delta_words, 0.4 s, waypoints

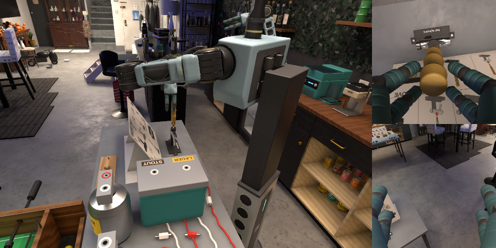R 251 97 1403, -90 35 25, 29 7 95, 112, tips 19 -66 131, 19 66 131, -19 66 131, -19 -66 131. L -63 470 1025, 0 100 0, 11 0 -99, 33, tips 19 25 131, 19 -24 131, -19 -24 131, -19 24 131. Base. Camera 735, 2 49 87, 100 -4 0

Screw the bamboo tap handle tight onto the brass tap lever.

R right 0 tipaway 0 L right 11 down 1 near 16 ccw 60 close 1t500499500i500500500m500500500r500499500 B500500500
